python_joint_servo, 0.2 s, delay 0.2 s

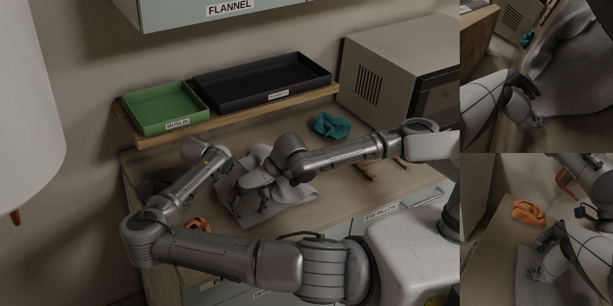R joints 82 15 -77 96 71 -49 16, 533 247 30, 0 2 -100, 11 99 2, 46, tips 13 20 134, 25 82 135, 6 82 135, -11 82 131. L joints 51 65 -53 102 72 -43 -20, 727 300 24, 34 10 -93, -48 87 -8, 46, tips 14 -20 134, 25 -82 135, 6 -82 135, -12 -82 131. Torso joints 661. Base. Camera -419 521 996, 78 -18 -61, -23 -97 -1
right.servo_j([1.428, 0.265, -1.349, 1.668, 1.244, -0.863, 0.279])
right.gripper.move(0.046)
right.move_thumb(0.013, 0.020, 0.134)
right.move_index(0.025, 0.082, 0.135)
right.move_middle(0.006, 0.082, 0.135)
right.move_ring(-0.011, 0.082, 0.131)
left.servo_j([0.886, 1.143, -0.927, 1.782, 1.259, -0.743, -0.347])
left.gripper.move(0.046)
left.move_thumb(0.014, -0.020, 0.134)
left.move_index(0.025, -0.082, 0.135)
left.move_middle(0.006, -0.082, 0.135)
left.move_ring(-0.012, -0.082, 0.131)
torso.move(0.661)
base.move(0.000, 0.000, 0.000)

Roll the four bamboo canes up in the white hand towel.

right.servo_j([1.408, 0.256, -1.362, 1.654, 1.226, -0.850, 0.271])
right.move_thumb(0.014, 0.019, 0.134)
left.servo_j([0.872, 1.130, -0.934, 1.776, 1.227, -0.731, -0.343])
left.move_thumb(0.014, -0.019, 0.134)
